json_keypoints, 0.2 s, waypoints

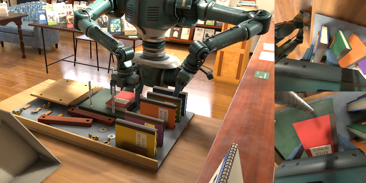R 431 96 57, 0 1 -100, -6 100 1, 105. L 344 300 106, 2 -34 -94, 100 6 -1, 44. Base. Camera 1364 686 603, -79 -45 -42, -50 87 2
{"right": {"points": [430.5, 95.5, 176.5, 434.4, 34.3, 56.0, 426.9, 158.6, 57.0]}, "left": {"points": [341.9, 340.8, 218.4, 375.6, 301.7, 105.5, 312.0, 297.8, 105.9]}, "base": [0.0, 0.0, 0.000]}

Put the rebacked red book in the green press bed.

{"right": {"points": [430.4, 94.1, 176.7, 434.5, 31.2, 55.6, 426.8, 161.0, 57.7]}, "left": {"points": [342.3, 340.7, 218.6, 355.8, 300.3, 105.8, 332.1, 298.9, 106.0]}}
